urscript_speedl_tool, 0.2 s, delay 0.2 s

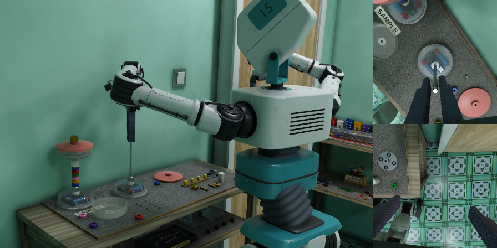R 358 305 1845, 0 100 0, 81 0 59, 128. L -198 393 1526, 0 100 0, -29 0 96, 16. Base. Camera 621, 1 21 98, 100 -3 0

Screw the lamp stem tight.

speedl(in_tool([0.000, 0.000, 0.000, 0.00, 0.00, 0.00]), a=5) # right
rq_move(0) # right
speedl(in_tool([-0.001, 0.000, 0.003, -0.01, -0.01, -2.03]), a=5) # left
rq_move(223) # left
set_base([0.000, 0.000, 0.00])
